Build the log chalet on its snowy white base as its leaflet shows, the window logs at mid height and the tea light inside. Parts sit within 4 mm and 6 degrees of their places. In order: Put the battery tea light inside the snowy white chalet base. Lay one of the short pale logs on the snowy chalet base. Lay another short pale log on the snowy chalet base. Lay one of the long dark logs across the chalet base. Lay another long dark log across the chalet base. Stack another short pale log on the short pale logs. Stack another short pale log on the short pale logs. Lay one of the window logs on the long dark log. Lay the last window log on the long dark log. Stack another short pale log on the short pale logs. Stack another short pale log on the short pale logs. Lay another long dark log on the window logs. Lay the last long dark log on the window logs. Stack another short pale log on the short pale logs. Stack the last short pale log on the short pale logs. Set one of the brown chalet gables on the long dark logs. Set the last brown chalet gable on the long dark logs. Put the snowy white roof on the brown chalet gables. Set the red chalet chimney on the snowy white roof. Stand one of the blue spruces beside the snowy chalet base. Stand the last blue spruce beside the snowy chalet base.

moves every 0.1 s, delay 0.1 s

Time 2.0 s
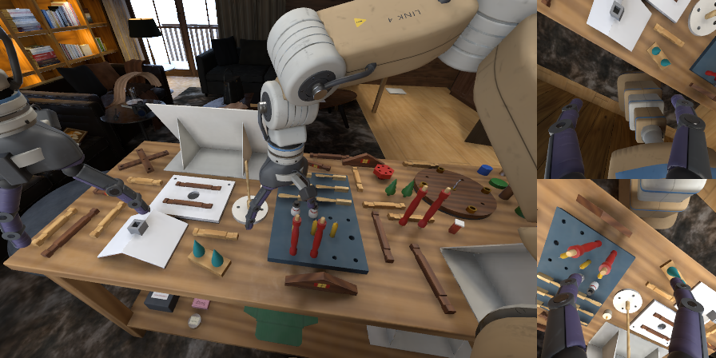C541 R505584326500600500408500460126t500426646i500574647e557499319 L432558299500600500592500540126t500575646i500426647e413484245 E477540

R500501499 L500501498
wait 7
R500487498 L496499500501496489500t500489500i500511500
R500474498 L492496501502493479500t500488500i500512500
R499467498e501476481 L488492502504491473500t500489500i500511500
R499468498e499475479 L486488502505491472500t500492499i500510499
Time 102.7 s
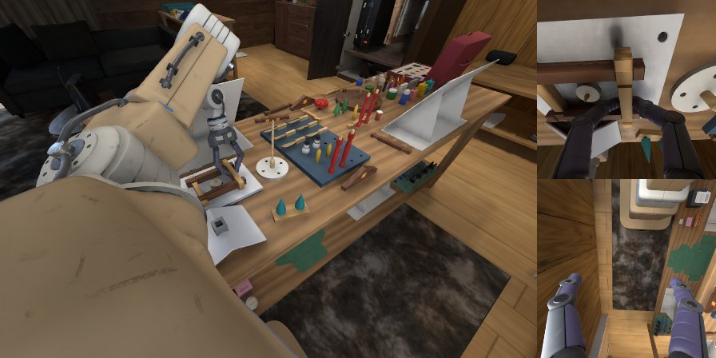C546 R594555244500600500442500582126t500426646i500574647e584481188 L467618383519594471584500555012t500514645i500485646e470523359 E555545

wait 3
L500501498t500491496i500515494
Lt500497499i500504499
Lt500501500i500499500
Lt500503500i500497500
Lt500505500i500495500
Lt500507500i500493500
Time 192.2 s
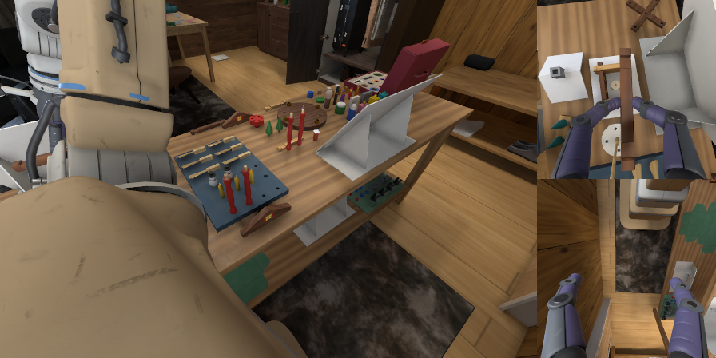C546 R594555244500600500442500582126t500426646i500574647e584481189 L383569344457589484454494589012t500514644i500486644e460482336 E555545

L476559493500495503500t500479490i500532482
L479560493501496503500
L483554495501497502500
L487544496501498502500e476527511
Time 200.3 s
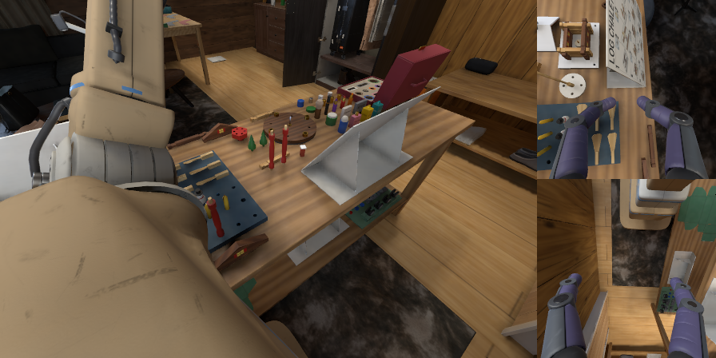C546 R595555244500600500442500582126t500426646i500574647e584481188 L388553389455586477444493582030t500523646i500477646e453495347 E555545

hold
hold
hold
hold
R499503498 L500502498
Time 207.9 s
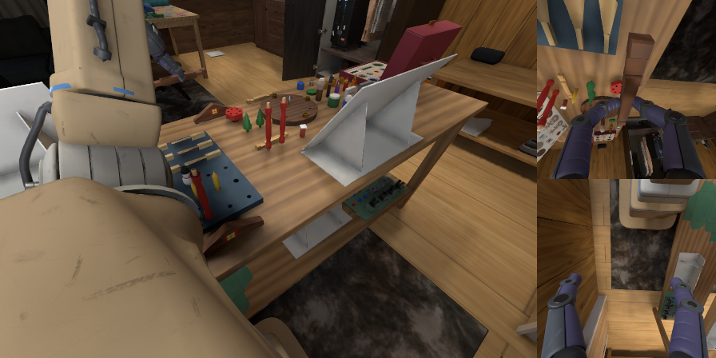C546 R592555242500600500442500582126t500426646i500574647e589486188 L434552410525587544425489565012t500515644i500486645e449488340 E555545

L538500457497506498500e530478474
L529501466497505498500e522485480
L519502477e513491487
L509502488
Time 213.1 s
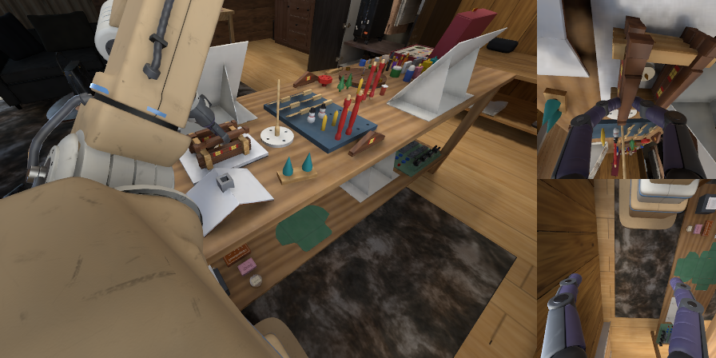C546 R591555242500600500442500582126t500426646i500574647e588485188 L464583380530587538429493570012t500515644i500486645e480489338 E555545

L499500499
hold
hold
hold
hold
L499500499
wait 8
L500502499
L500504500499502499500
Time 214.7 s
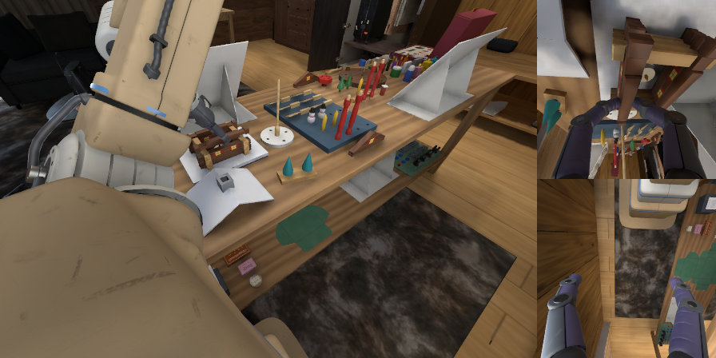C546 R591555242500600500442500582126t500426646i500574647e588486188 L464583380530587538429493570012t500515644i500486645e480489338 E555545

L500505500
L500505500499502499500
L500506499
L500506499
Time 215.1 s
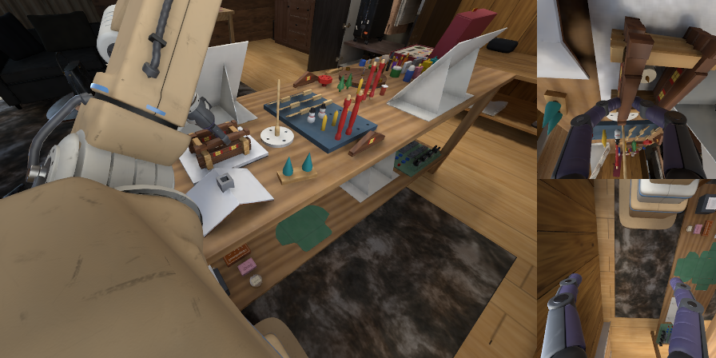C546 R591555242500600500442500582126t500426646i500574647e588485188 L464585381532588536431495572012t500515644i500486645e479490340 E555545

L500506498
L500505499
L499505499
hold
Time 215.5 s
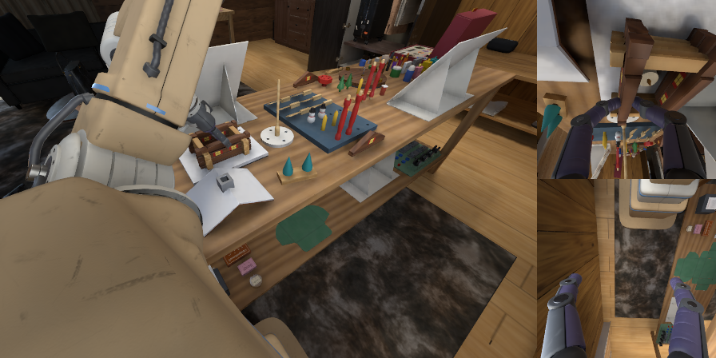C546 R592555242500600500442500582126t500426646i500574647e588486188 L464587380532588536431495572012t500515644i500486645e478492341 E555545

hold
L500500498
hold
Lt500488495i500521490
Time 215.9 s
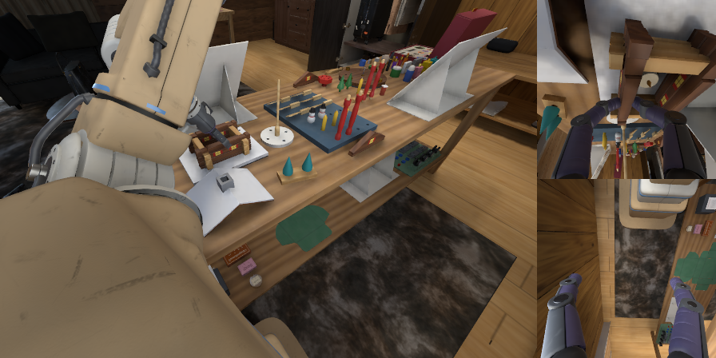C546 R592555242500600500442500582126t500426646i500574647e588486188 L464588380532588536431495572012t500515644i500486645e478492341 E555545

Lt500499500i500502500
Lt500502500i500498500
Lt500504500i500496500
hold
hold
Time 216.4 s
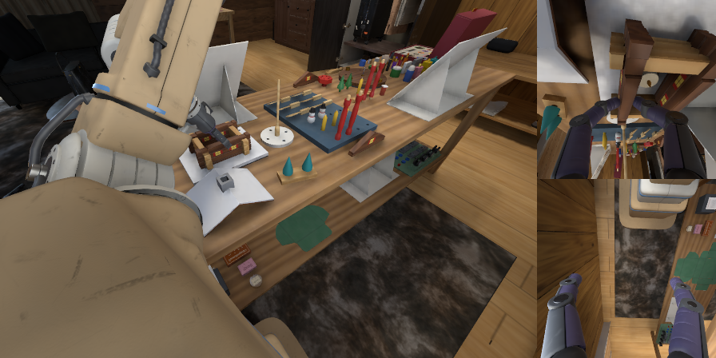C546 R592555242500600500442500582126t500426646i500574647e588486188 L464588380532588536431495572017t500517645i500483646e478492341 E555545

Lt500502500i500497500
Lt500503501i500497501
L500498499i500497501
L500493499499500501500t500502501i500497501
L502481500496501504500
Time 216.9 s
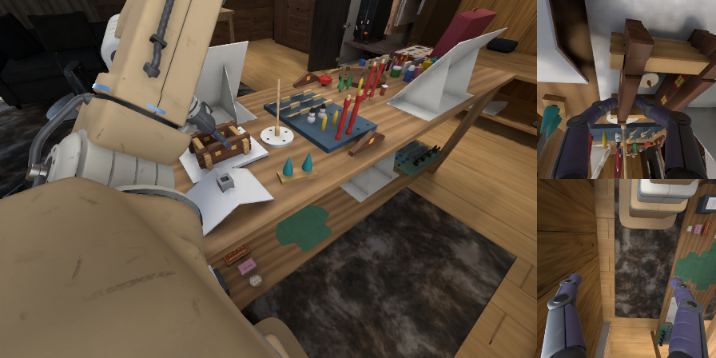C546 R592555242500600500442500582126t500426646i500574647e588486188 L464588381532588536431495572025t500521645i500480646e478492341 E555545

L505465503490502509500t500501500e524483472
L509451507483504514500
L513442509475505521500e507482475
L513443510472506524500e480483490
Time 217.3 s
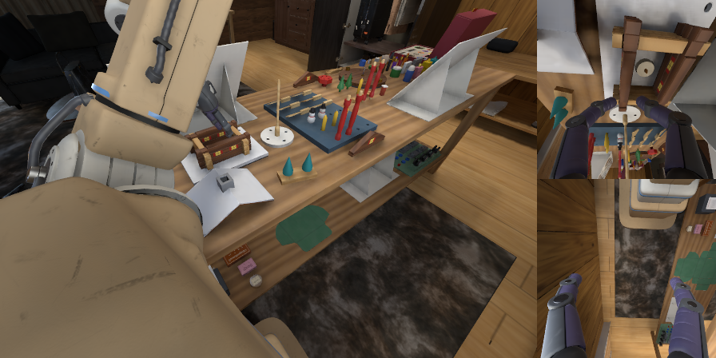C546 R592555242500600500442500582126t500426646i500574647e588486188 L466575382523595523434498575028t500522646i500478646e485487333 E555545

L511449510475505522500e457489508
L509458510479504519500e443502526
L507463510482504517500e445515533
L506468509485503513500e463521530
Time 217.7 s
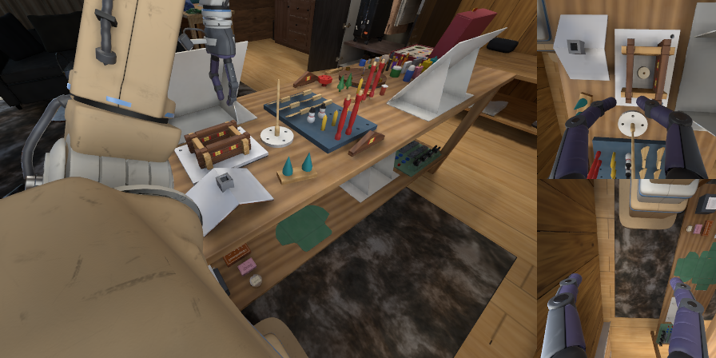C546 R591555242500600500442500582126t500426646i500574647e588485188 L470556385497599490438505578028t500523646i500478647e473483334 E555545

L506476503487502508500e485521523
L504488498
hold
L499500497499500500500
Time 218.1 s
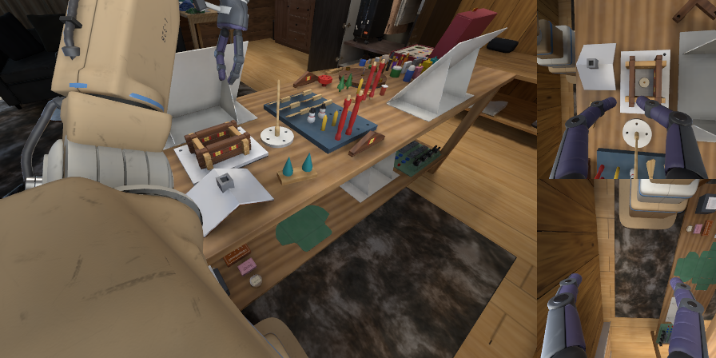C546 R592555242500600500442500582126t500426646i500574647e589486187 L472544387480593471440512579028t500523646i500478647e464490342 E555545

hold
L500501498
hold
B501500500
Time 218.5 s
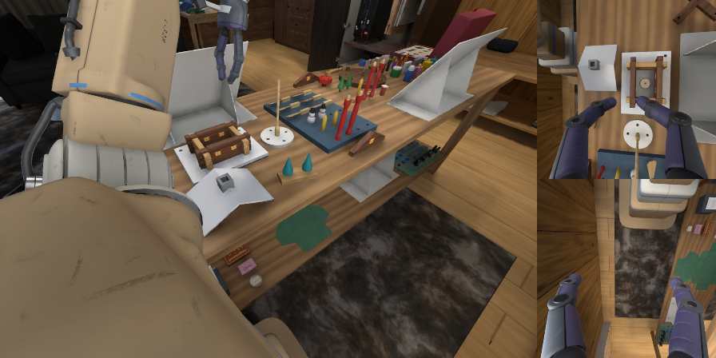C546 R591555242500600500442500582126t500426646i500574647e589486188 L472544387479593470440512579028t500523646i500478647e464490343 E555545

B504500500
B508500500
B511501500
B513501500
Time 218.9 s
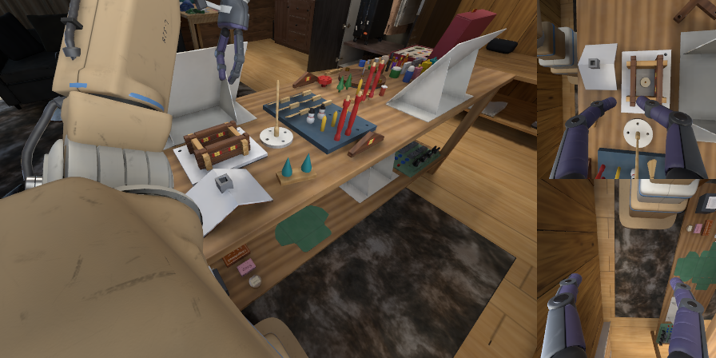C546 R592555242500600500442500582126t500426646i500574647e589486188 L472544387480593470440513579028t500523646i500478647e464490343 E555545

B516501500
B520501500
B523502500
B525502500
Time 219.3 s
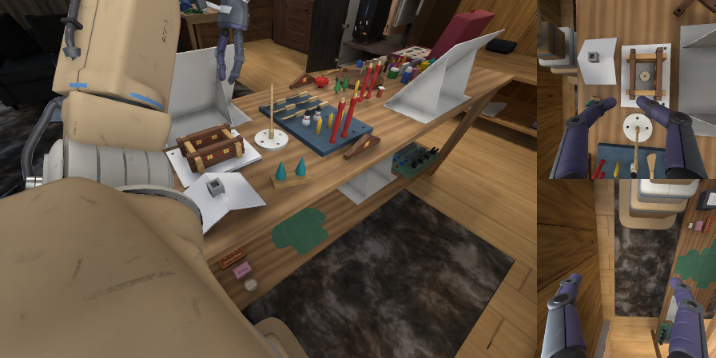C546 R592555242500600500442500582126t500426646i500574647e589486188 L472544387480593470440513579028t500523646i500478647e464490343 E555545

B527501500
B531501500
B533502500
B535502500
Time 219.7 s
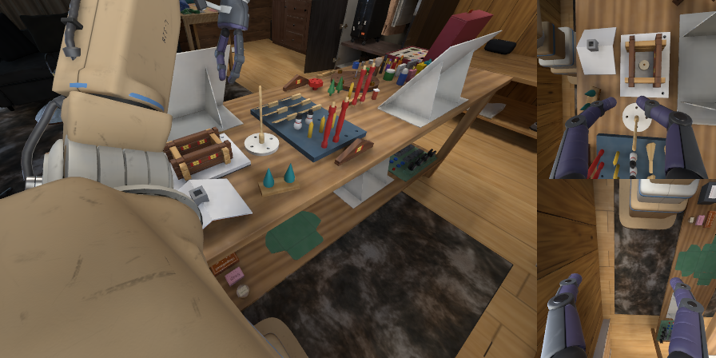C546 R592555242500600500442500582126t500426646i500574647e589486188 L472544387480593470440513579028t500523646i500478647e464490343 E555545

B537502500
B540503500
B542503500
B543502500
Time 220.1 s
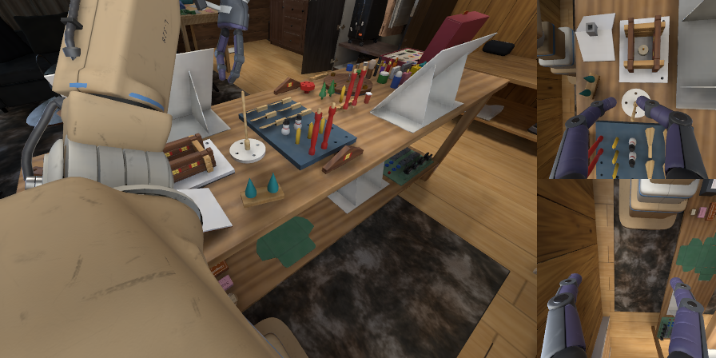C546 R592555242500600500442500582126t500426646i500574647e589486188 L472544387480593470440513579028t500523646i500478647e464490343 E555545

B544502500
B547503500
B547503500
B549503500
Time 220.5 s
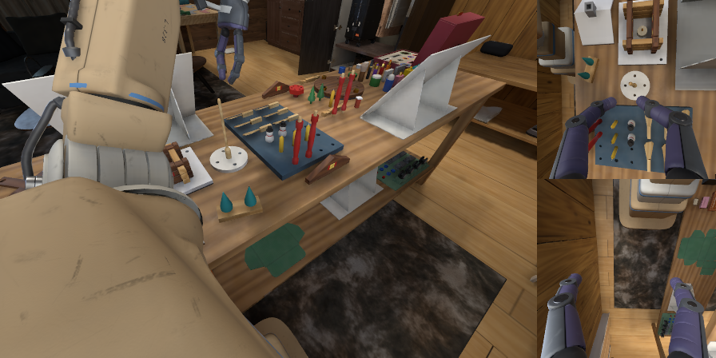C546 R592555242500600500442500582126t500426646i500574647e590486189 L472544387480593470440513579028t500523646i500478647e466490345 E555545

B551503500
B551503500
B552503500
B552503500
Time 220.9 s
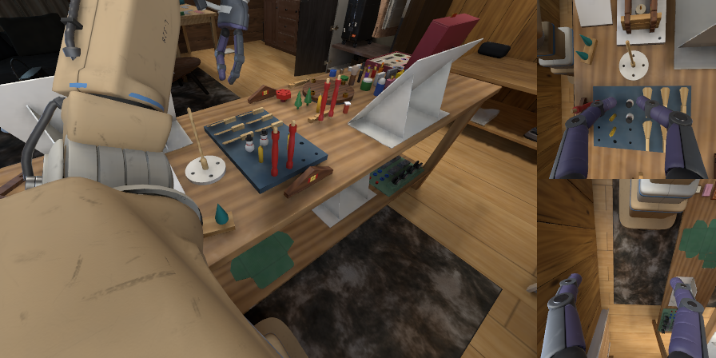C546 R592555242500600500442500582126t500426646i500574647e588486188 L472544387480593470440513579028t500523646i500478647e464490343 E555545

B553503501
B552503500
B554504500
B552504500
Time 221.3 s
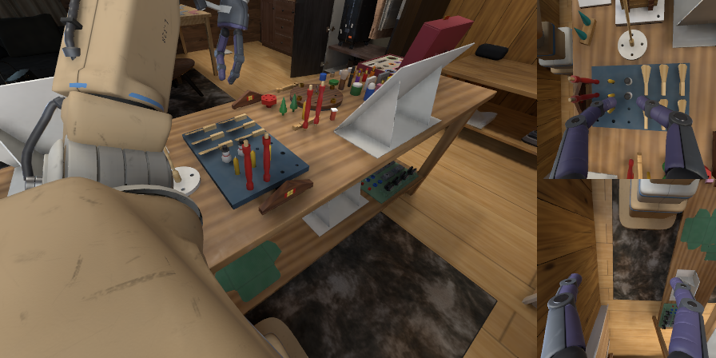C546 R592555242500600500442500582126t500426646i500574647e589486188 L472544387480593470440513579028t500523646i500478647e464490343 E555545

B552503500
B551503500
B551503500
B551503500
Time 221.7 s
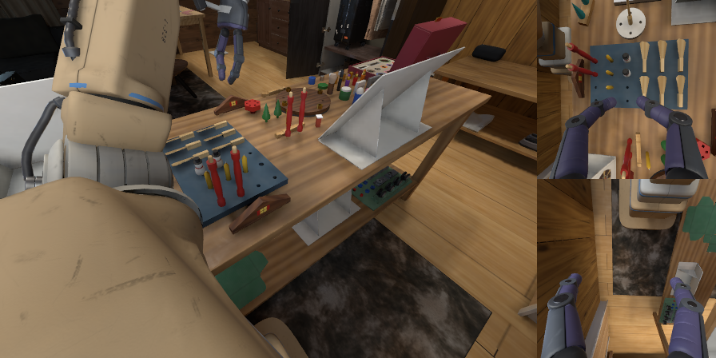C546 R591555242500600500442500582126t500426646i500574647e589486187 L472544387480593470440513579028t500523646i500478647e464490343 E555545

B549503500
B547503500
B546503500
B545502500
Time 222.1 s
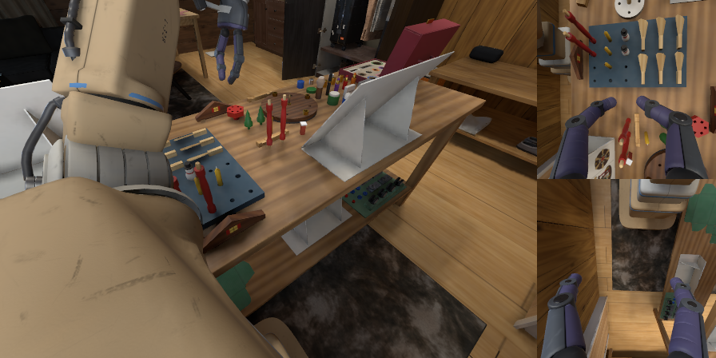C546 R591555242500600500442500582126t500426646i500574647e588486187 L472544387480593470440513579028t500523646i500478647e463490343 E555545

B544502500
B542503500
B540503500
B537502501
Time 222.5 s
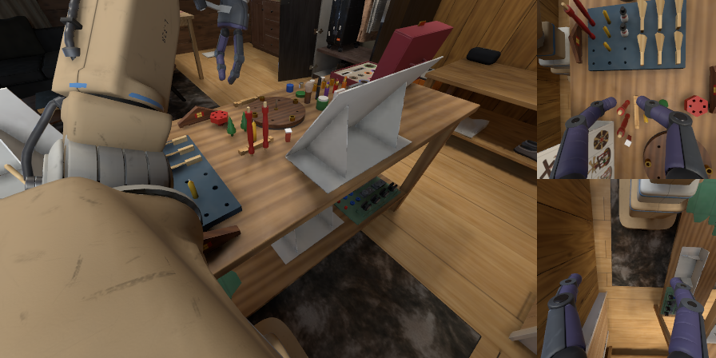C546 R591555242500600500442500582126t500426646i500574647e588486188 L472544387479593470440512579028t500523646i500478647e463490343 E555545

B535502501
B533502500
B530502500
B528502500
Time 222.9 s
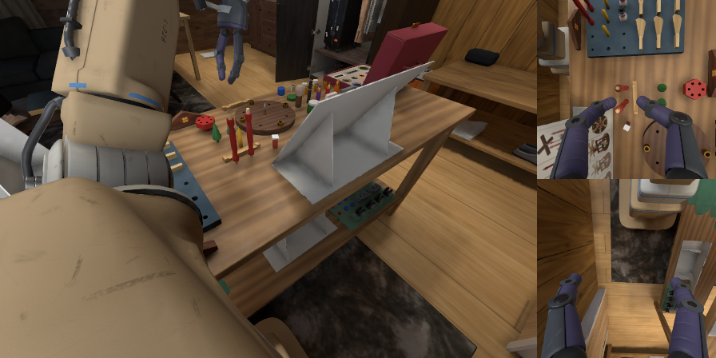C546 R591555242500600500442500582126t500426646i500574647e588486187 L472544387480593470440513579028t500523646i500478647e463490343 E555545

B525501500
B523501500
B520501500
B517501500
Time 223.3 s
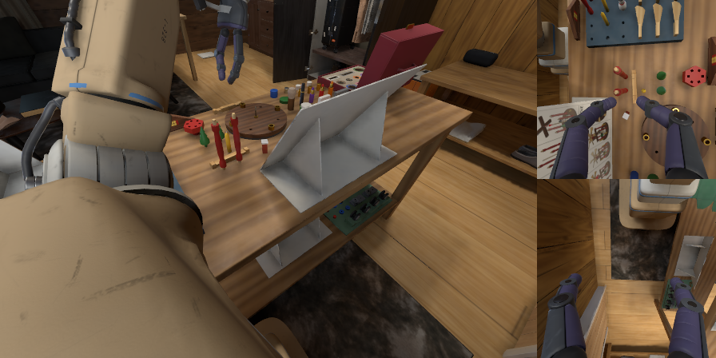C546 R591555242500600500442500582126t500426646i500574647e588486187 L472544387480593470440513579028t500523646i500478647e463490343 E555545

B513501500
B511501500
B508501500
B504500500
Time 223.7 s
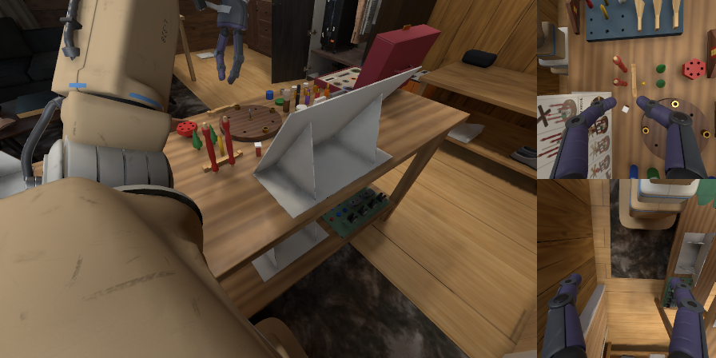C546 R591555242500600500442500582126t500426646i500574647e588486187 L472544387480593470440513579028t500523646i500478647e463490343 E555545

hold
hold
hold
hold
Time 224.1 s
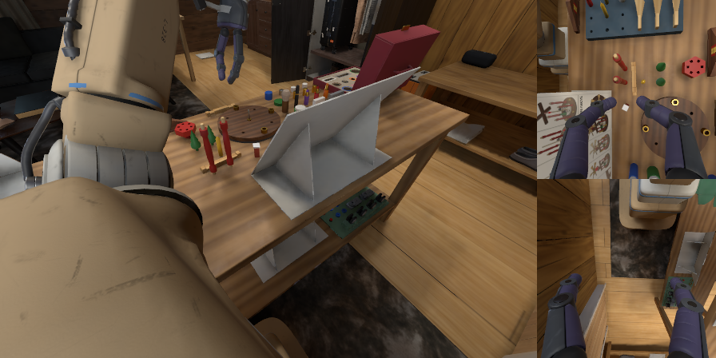C546 R591555242500600500442500582126t500426646i500574647e588486187 L472544387480593470440513579028t500523646i500478647e463490343 E555545

L500508498
L499517497
L499530498
L500542499
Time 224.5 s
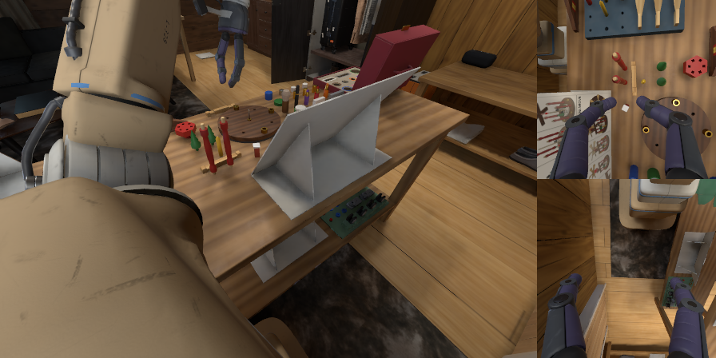C546 R591555242500600500442500582126t500426646i500574647e589486188 L472547387480593470440513579028t500523646i500478647e464490343 E555545

L501551499
L502555499
L502558500
L501557500
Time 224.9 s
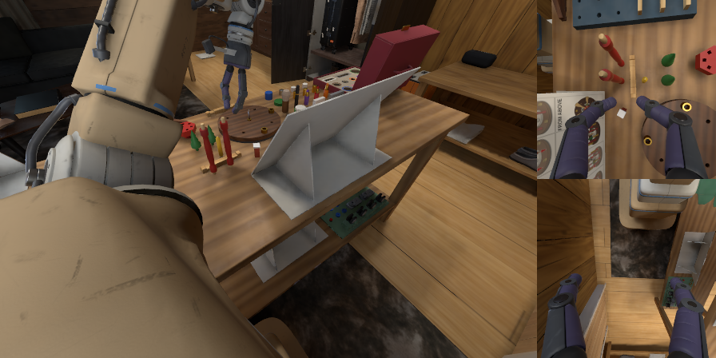C546 R592555242500600500442500582126t500426646i500574647e588486188 L473567387479593469440513579028t500523646i500478647e472495346 E555545

L501551499
L500544499
L500530499
L499519498501501499500
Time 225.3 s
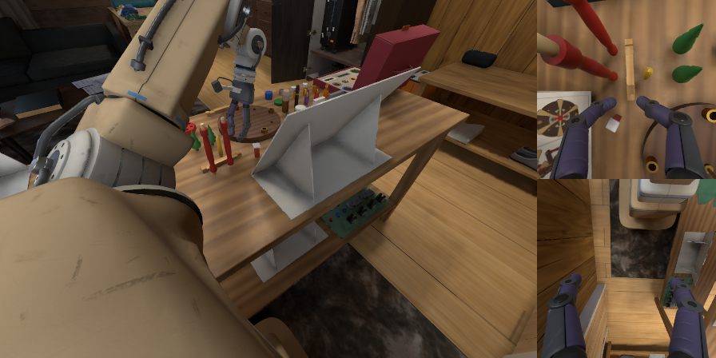C546 R591555242500600500442500582126t500426646i500574647e588486187 L473588388479593469440513579028t500523646i500478647e479505350 E555545

L499508498
L499502498501500500500
L500500498
hold
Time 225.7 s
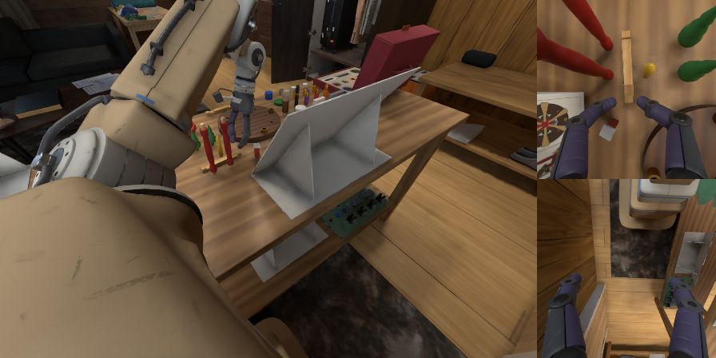C546 R591555242500600500442500582126t500426646i500574647e588486187 L473593388479593470440513579028t500523646i500478647e480508350 E555545

hold
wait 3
L501500498
hold
L500500499
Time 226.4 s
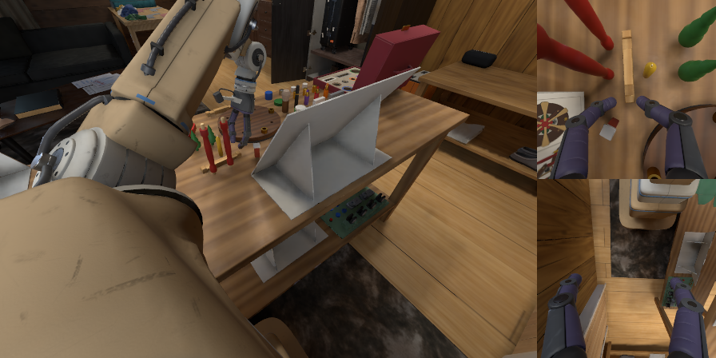C546 R591555242500600500442500582126t500426646i500574647e588486187 L473593388479593470440512579028t500523646i500478647e481508350 E555545

hold
hold
L499506498
L499513498
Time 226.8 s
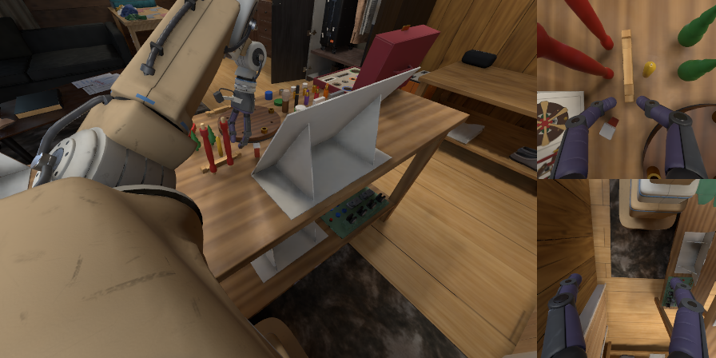C546 R591555242500600500442500582126t500426646i500574647e588486187 L473593388479593470440512579028t500523646i500478647e481508350 E555545

L499520498
L499523498
L499519499
L499513499
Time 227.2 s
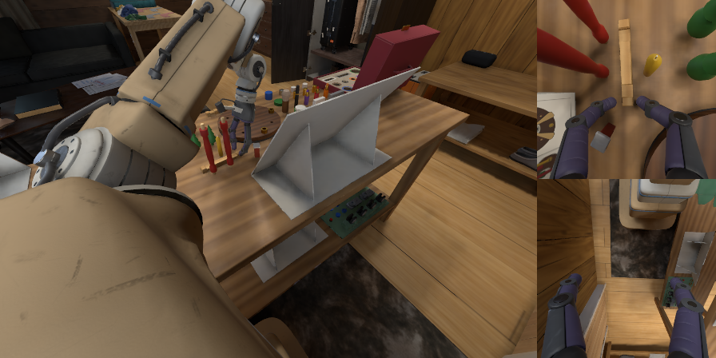C546 R591555242500600500442500582126t500426646i500574647e588486187 L473601388479593470440512579028t500523646i500478647e482512352 E555545

hold
L500502498
hold
Lt500501501
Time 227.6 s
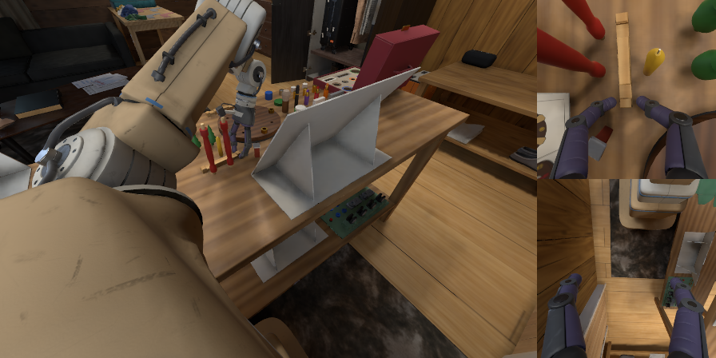C546 R591555242500600500442500582126t500426646i500574647e588486188 L473603388479593470440512579028t500523646i500478647e482514352 E555545

Lt500495501i500506500
Lt500498500i500503499
Lt500490497i500516495
Lt500480492i500529487
Lt500474488i500536481
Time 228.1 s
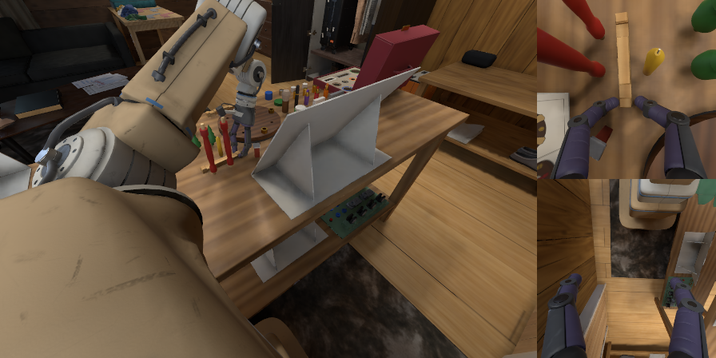C546 R591555242500600500442500582126t500426646i500574647e588486188 L473603388479593470440512579020t500519645i500483645e482514352 E555545

Lt500480491i500526487
Lt500479490i500527486
Li500528485
Lt500479490
Lt500478489i500529484
Li500530484
Lt500477489i500531483
L499497498t500477488i500531482
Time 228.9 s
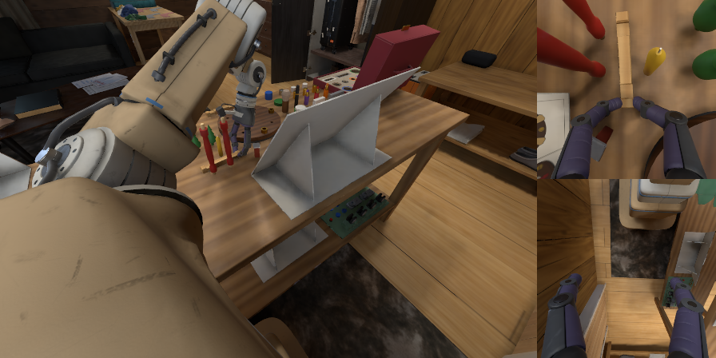C546 R591555242500600500442500582126t500426646i500574647e588486187 L473603388479593470440512579012t500516645i500487644e482514352 E555545

L499492498
L500483499
L499474499
L498466500501500500500
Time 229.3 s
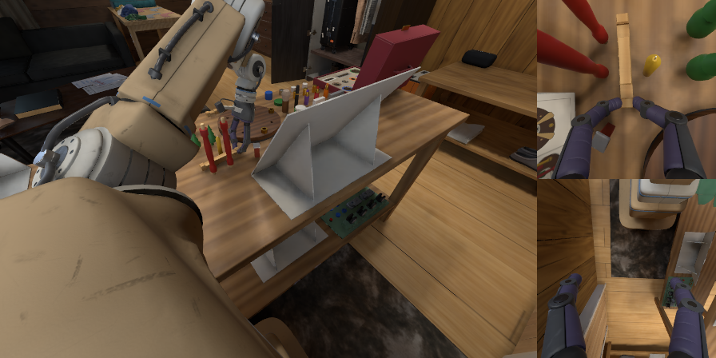C546 R591555242500600500442500582126t500426646i500574647e588486187 L473598388480593470440512579012t500515645i500487644e482512352 E555545

L497461501
L496455504
L493451506500502499500
L490447504501508498500
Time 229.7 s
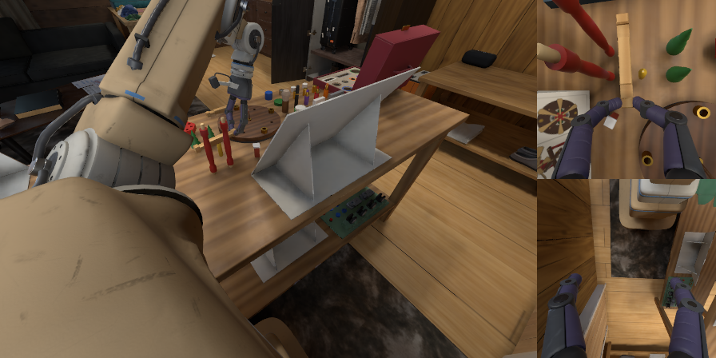C546 R591555242500600500442500582126t500426646i500574647e588486188 L472581390480594471441512580012t500515645i500487644e477503349 E555545

L489445499502516496500e482477489
L490442491503526495500
L490444484504534494500
L492449479504538495500e512467464
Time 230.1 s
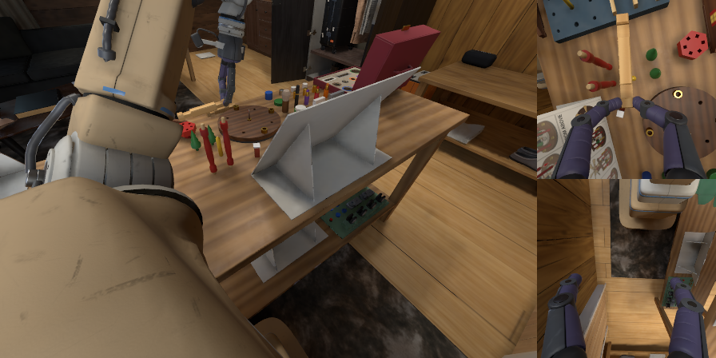C546 R592555242500600500442500582126t500426646i500574647e589486187 L468558389479596481465511593011t500515645i500487644e471492343 E555545

L492455477504540497500e520469459
L492467477503542499500e531478456
L492481478504541500500e537488457
L492492479504541502500e542497459
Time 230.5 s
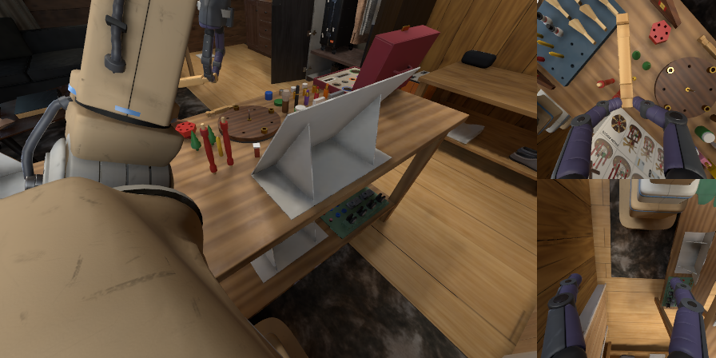C546 R592555242500600500442500582126t500426646i500574647e589486188 L465541382478598499522505597011t500515645i500487644e481480327 E555545

L492498479504540504500e541506467
L492500480504540506500e540512472
L493501482504535507500e532514478
L494501486503526506500
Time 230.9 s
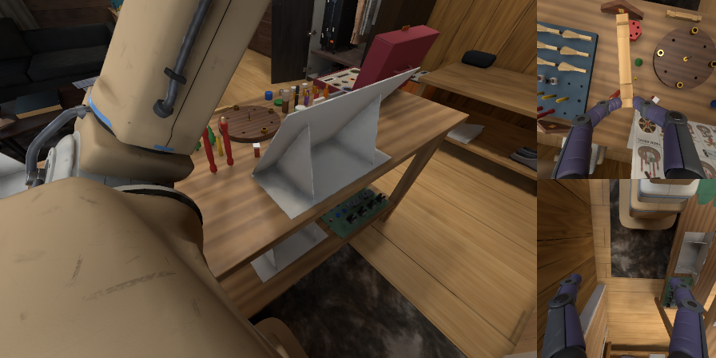C546 R591555242500600500442500582126t500426646i500574647e588486188 L461539375478596518570502572011t500515645i500487644e498482312 E555545

L496501490502518505500
L497501494500510503500
hold
L499501499
